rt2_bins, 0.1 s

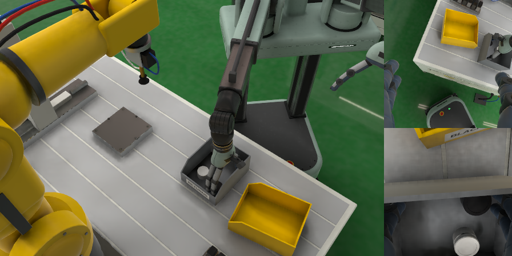R 631 -370 32, 14 5 -99, 69 -73 6, 119, tips 0 -69 146, 12 68 147, -12 68 147. L 626 -15 366, 36 -39 -85, -49 -85 18, 126, tips 0 75 145, 12 -74 147, -12 -74 147. Camera 1273 -483 1087, -63 2 -77, 7 100 -4

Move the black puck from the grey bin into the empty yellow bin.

0 128 128 128 128 128 128 14 128 128 128 128 128 128 128 128 128 128 128 128 128 128 128 0 128 128 128 128 128 128 128 128 128
